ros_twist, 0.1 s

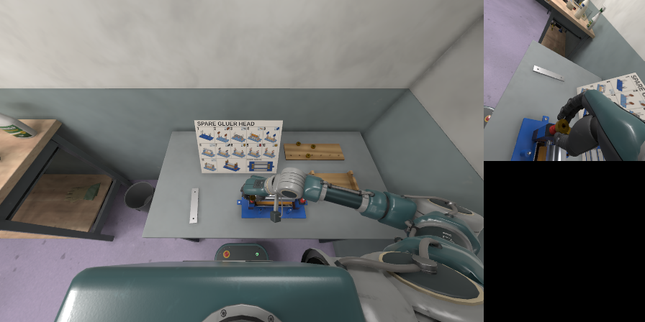R 319 -46 165, -1 -1 -100, 34 94 -1, 20, tips 15 27 124, 23 62 125, 6 63 125, -10 42 58, -22 41 53. Base. Head 0 60. Camera 120 -6 795, 50 0 -86, 0 -100 0

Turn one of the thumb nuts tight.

twist: {linear: {x: 0.000, y: 0.000, z: 0.000}, angular: {x: -0.03, y: -0.03, z: -1.85}}
gripper: {position: 0.003}
thumb: {thumb_x: 0.009, thumb_y: 0.049, thumb_z: -0.008}
index: {index_x: -0.006, index_y: -0.037, index_z: -0.015}
middle: {middle_x: 0.000, middle_y: -0.023, middle_z: -0.009}
ring: {ring_x: 0.000, ring_y: 0.002, ring_z: -0.010}
little: {little_x: -0.001, little_y: 0.008, little_z: -0.011}
cmd_vel: {linear: {x: 0.000, y: 0.000}, angular: {z: 0.00}}
head: {pan: 0.00, tilt: 0.00}
